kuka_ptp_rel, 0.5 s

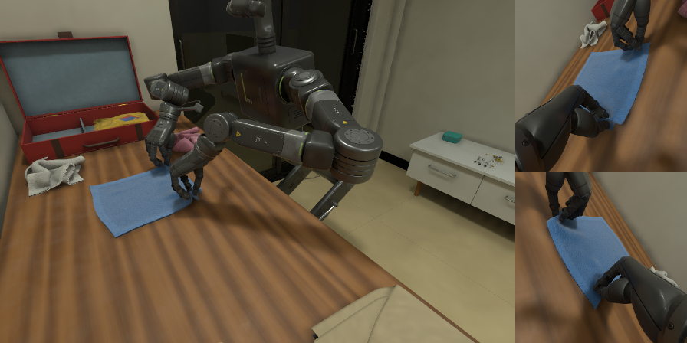R joints 86 29 -81 119 50 -76 56, 458 5 31, 0 0 -100, 83 56 0, 0, tips 11 48 123, 21 49 125, 4 65 124, -12 52 122, -28 55 109. L joints 76 68 -68 126 68 -60 24, 457 208 32, 0 0 -100, -82 58 0, 3, tips 15 -34 126, 21 -50 125, 4 -53 125, -12 -47 121, -27 -49 109. Torso joints 168. Base. Camera 652 851 471, -47 -72 -51, -84 54 0

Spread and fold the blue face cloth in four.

R: PTP_REL {A1 -0.13, A2 0.10, A3 0.01, A4 0.32, A5 -0.15, A6 -0.13, A7 0.16}
R: GRIP(0.5)
L: PTP_REL {A1 -0.08, A2 -0.31, A3 -0.03, A4 0.16, A5 -0.40, A6 -0.17, A7 0.46}
L: GRIP(0.0)
